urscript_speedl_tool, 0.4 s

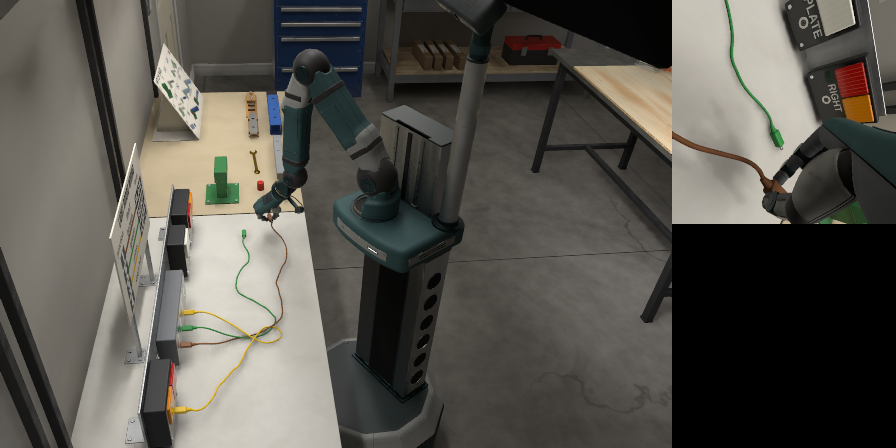R -169 1187 1639, 10 87 48, -97 19 -14, 3, tips 15 34 124, 16 59 125, 7 45 63. Base. Camera 1256, 2 59 81, 100 -4 0

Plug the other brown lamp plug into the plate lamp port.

speedl(in_tool([0.085, 0.074, -0.058, -0.10, -0.25, -0.68]), a=5)
rq_move(255)
set_thumb([0.002, 0.000, 0.000])
set_index([0.000, -0.001, 0.000])
set_middle([0.000, 0.000, 0.000])
set_base([0.000, 0.000, 0.000])
